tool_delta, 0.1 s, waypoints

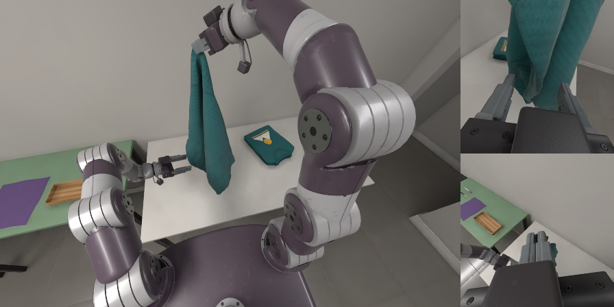R -89 181 522, -71 47 52, 52 -15 84, 4. L -218 678 469, 85 28 44, 46 0 -89, 66. Base. Camera 1860, 0 79 61, 100 0 0

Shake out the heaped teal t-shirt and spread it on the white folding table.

R501500500500500500499 L500501519502492499498 B500500500
